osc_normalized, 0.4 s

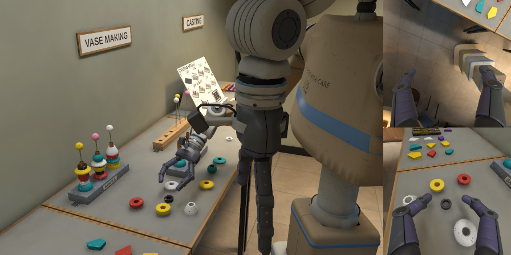R 462 -194 63, 54 62 -57, 75 -66 0, 61, tips 0 -39 146, 0 38 146. L 324 368 371, 0 0 -100, 0 -100 0, 126, tips 0 75 146, 0 -74 147. Base. Camera 418 744 640, -3 -93 -38, -100 3 -1

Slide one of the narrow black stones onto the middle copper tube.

[0.020, 0.024, -0.092, 0.001, -0.001, 0.006, 0.02, 0.000, 0.000, 0.000, 0.000, 0.000, 0.000, -0.003, 0.002, 0.000, 0.000, 0.000, 0.000, -1.00, 0.000, 0.000, 0.000, 0.000, 0.000, 0.000, 0.000, 0.000, 0.000]
